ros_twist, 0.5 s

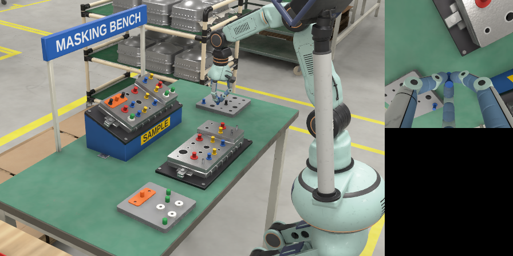R 424 -62 133, 0 0 -100, 86 50 0, 8, tips 0 -11 146, 10 6 146, -12 6 146. Base. Camera -379 1573 949, 43 -77 -46, -86 -51 4

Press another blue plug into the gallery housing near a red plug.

twist: {linear: {x: -0.047, y: 0.217, z: -0.012}, angular: {x: -0.01, y: 0.00, z: 0.40}}
gripper: {position: 0.000}
thumb: {thumb_x: 0.000, thumb_y: 0.000, thumb_z: 0.000}
index: {index_x: 0.000, index_y: 0.000, index_z: 0.000}
middle: {middle_x: 0.002, middle_y: 0.000, middle_z: 0.000}
cmd_vel: {linear: {x: 0.000, y: 0.000}, angular: {z: 0.000}}
